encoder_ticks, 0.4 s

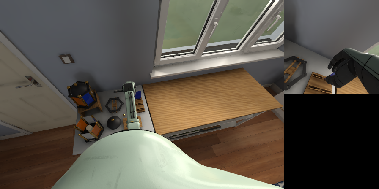R joints 1 17 85 -4 -64 10, 706 -4 961, 2 4 -100, 98 -18 1, 22, tips 19 35 149, 31 77 150, 8 77 150, -14 48 80. Torso joints 818. Base. Camera 101 -13 1787, 56 -10 -82, -18 -98 0
2061,2242,3013,2003,1318,2166,22,19,35,149,31,77,150,8,77,150,-14,48,80,818,0,0,2048

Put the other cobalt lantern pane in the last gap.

2164,2338,2856,2135,1361,1907,23,19,35,149,31,77,150,8,77,150,-14,48,80,818,0,0,2048
